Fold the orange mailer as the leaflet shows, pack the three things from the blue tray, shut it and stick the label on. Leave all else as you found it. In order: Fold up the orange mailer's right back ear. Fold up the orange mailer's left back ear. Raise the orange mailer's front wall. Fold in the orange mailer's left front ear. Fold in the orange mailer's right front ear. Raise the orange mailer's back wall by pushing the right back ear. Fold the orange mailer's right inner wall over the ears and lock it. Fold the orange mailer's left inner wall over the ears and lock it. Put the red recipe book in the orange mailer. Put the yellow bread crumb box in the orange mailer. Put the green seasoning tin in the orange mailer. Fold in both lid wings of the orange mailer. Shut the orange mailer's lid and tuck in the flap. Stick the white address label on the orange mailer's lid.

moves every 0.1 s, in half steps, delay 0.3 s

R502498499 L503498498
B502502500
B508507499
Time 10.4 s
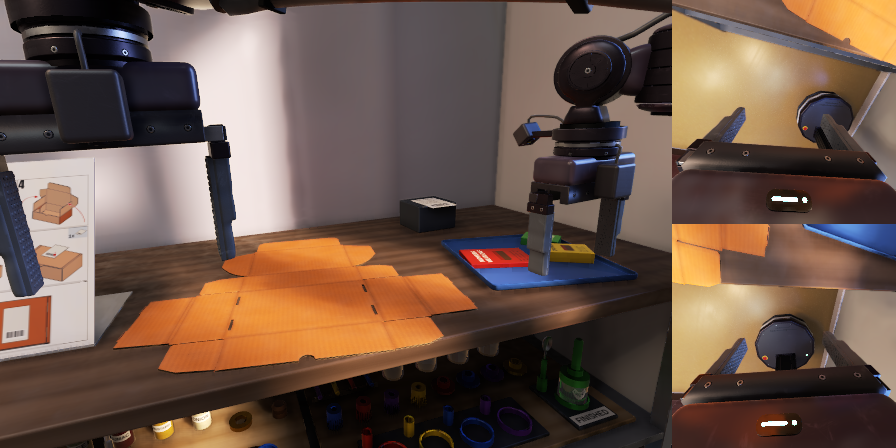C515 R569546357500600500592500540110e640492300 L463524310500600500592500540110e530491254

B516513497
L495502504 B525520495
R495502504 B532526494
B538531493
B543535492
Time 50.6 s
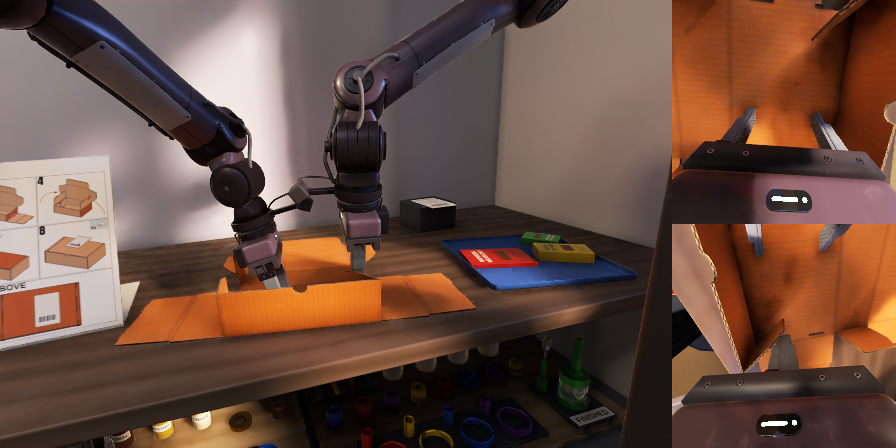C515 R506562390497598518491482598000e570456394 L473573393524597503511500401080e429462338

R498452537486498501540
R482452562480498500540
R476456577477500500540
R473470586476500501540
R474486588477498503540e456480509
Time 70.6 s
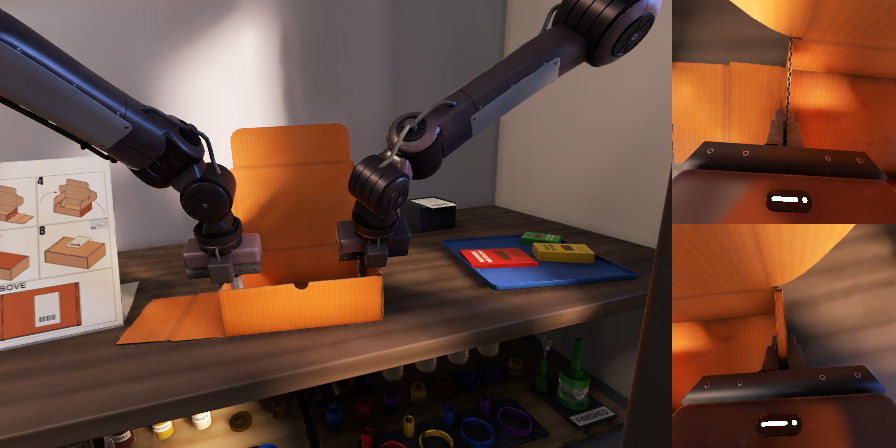C515 R509568404494585553599500511009e587472382 L451573393497595531599500511003e419468315

R498516501
R500524500 L501514494
R500532500 L502512496
R500538500 L499510496500500500500
R501534502500500500507 L488504494
R501534502 L487480487496500501500
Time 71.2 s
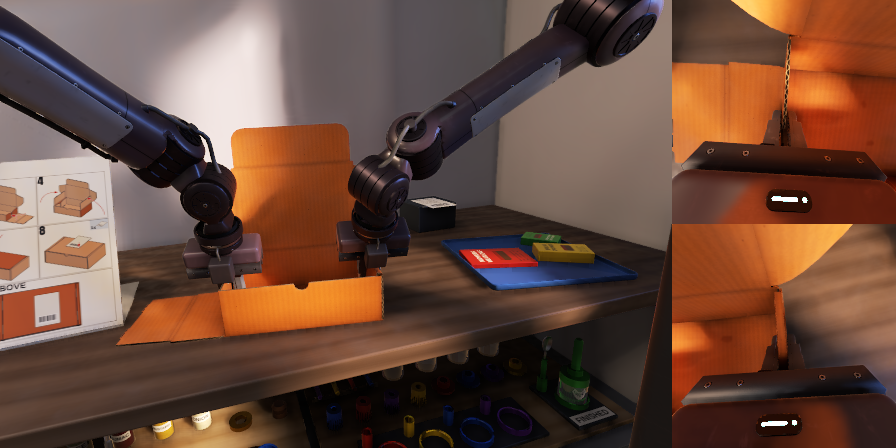C515 R509568404494585553599500510010e586472381 L452573393497595531600500510016e419468315

R501534502 L491450482493500501500
L497424482489500499500e472470494
L494414479483500498497e476468501
L481422485480500497500e482472509
L467444493479500499500
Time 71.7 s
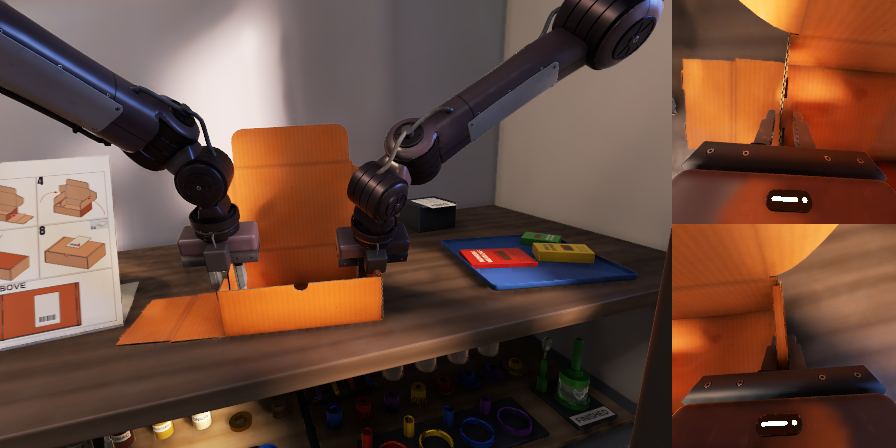C515 R509571404495586551599500510010e586473380 L452566389497596527599500510025e417466313

L447492510479500499500
L438538525480500497497
L444558526483500498500
L459558519484500499497
L479550509490500500500
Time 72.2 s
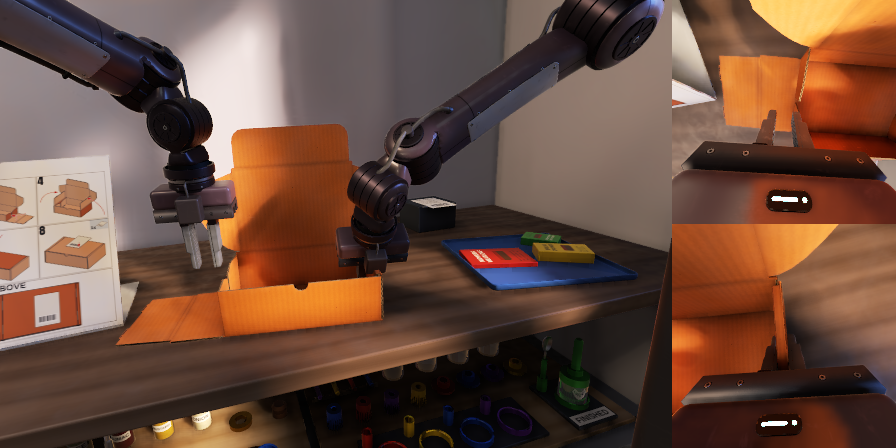C515 R509571404495586551599500510010e585473380 L442554388499599510599500510019e413459317

L492538503496500501497
L497522500
L498506501500500500497
hold
L498500501500500500497
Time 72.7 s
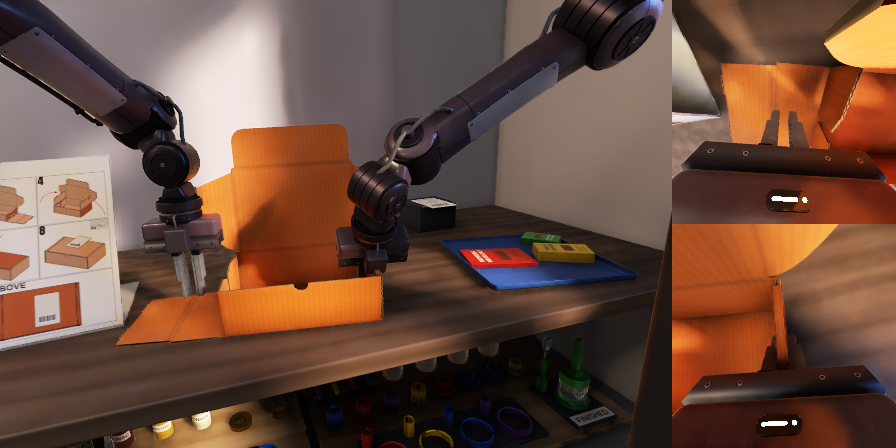C515 R509571404495586550599500510010e586473380 L435567391500600500600500510013e421463327

hold
L498502501500500500497
R501522504506500501490
R501506504
R515498506
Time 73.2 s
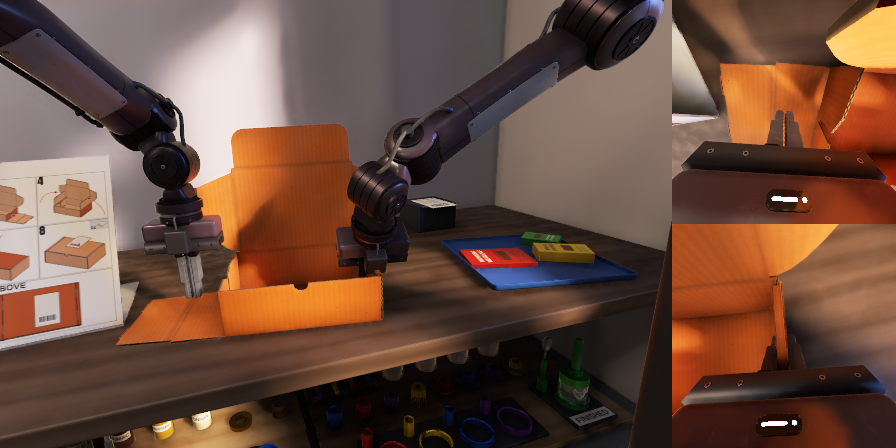C515 R509571404495586550599500510010e586473380 L435567391500600500600500510000e421463327

R542498508e523478517
R568498506e537472519
R579500504e545470513
R579502504e546472510
R575502505e542472508
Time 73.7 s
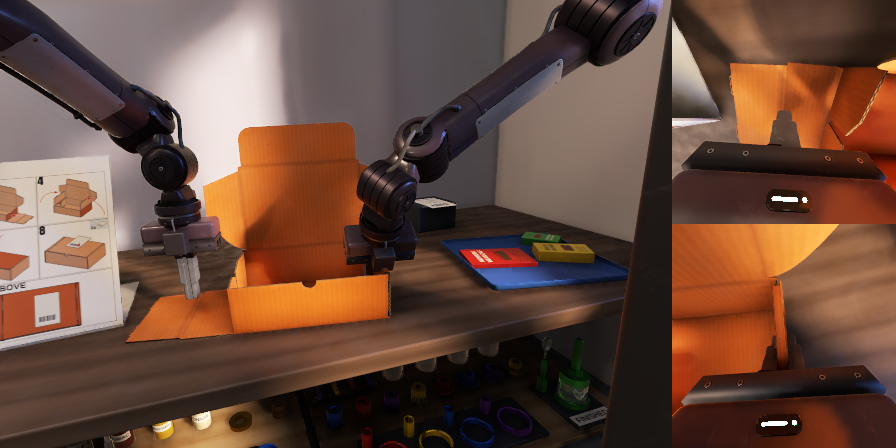C515 R514570405494586551599501510009e589471382 L434568392500600500599500510000e421463326

R565502508e535476506
R549502508e524482504
R532502503
R516502501
hold
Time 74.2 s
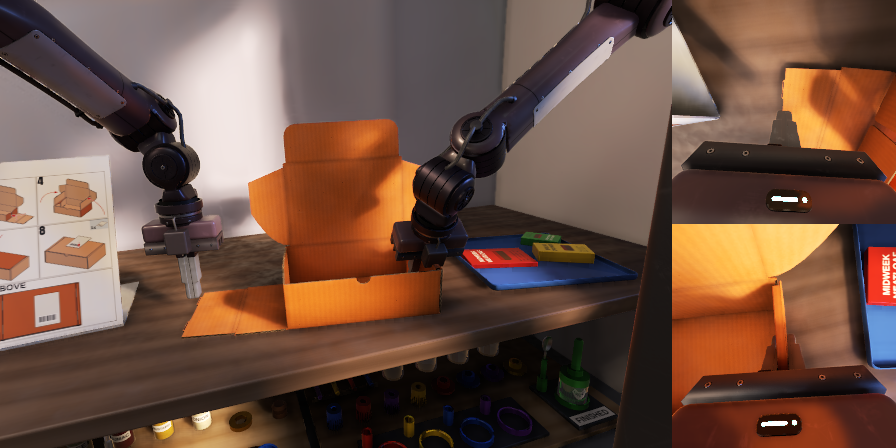C515 R533570407494586551599501510009e603463385 L435567392500600500600500510000e421463326

hold
R504508499502500506500 L497516500
R504512499503500510500 L494534502
R504512499503500508500 L496536501500498500500
L503528500
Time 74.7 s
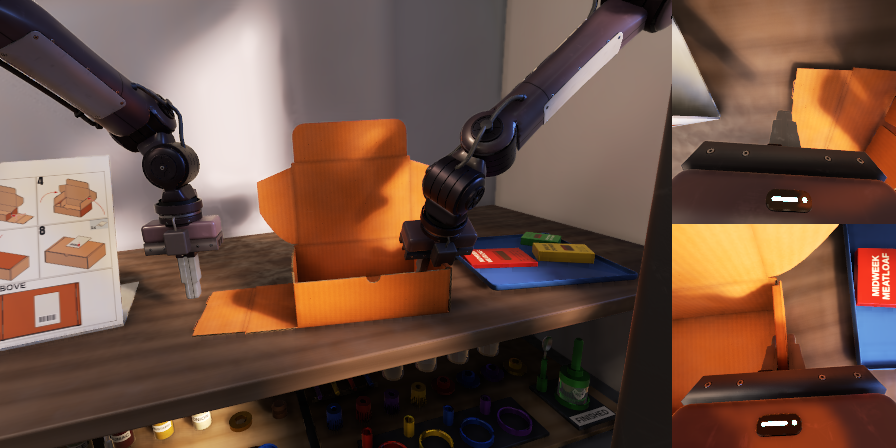C515 R536570407494586551599501510009e605462385 L435568392500600500600500510000e421463326

L513514500
L520504500
L520502500
L523500500
R502510499507500502500 L520494500
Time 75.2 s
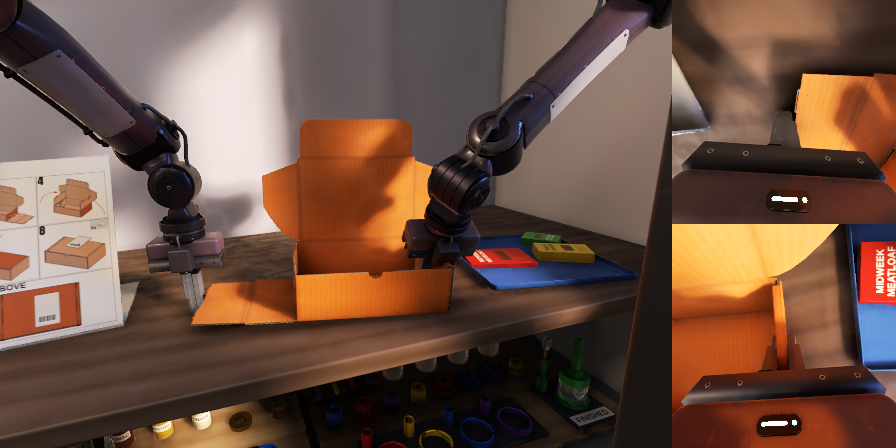C515 R536571407490586550599505510009e607461385 L435575392500600500599500511000e425466329

L520484500
R500510500507500499500 L523470500
R500510500508500497500 L528460501
R497510500508500497500 L530454502
R497510500508500497500 L530448502e488484504
